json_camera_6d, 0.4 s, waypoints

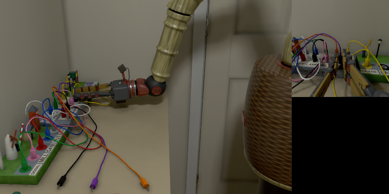R -240 -8 1054, -99 12 -5, -9 -38 92, 11. Base. Camera 433, -1 -93 -36
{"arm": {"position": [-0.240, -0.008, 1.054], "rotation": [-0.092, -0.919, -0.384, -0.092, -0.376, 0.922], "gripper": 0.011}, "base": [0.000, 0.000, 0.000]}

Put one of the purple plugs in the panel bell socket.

{"arm": {"position": [-0.240, -0.008, 1.054], "rotation": [-0.091, -0.920, -0.382, -0.092, -0.374, 0.923], "gripper": 0.021}, "base": [0.000, 0.000, 0.000]}
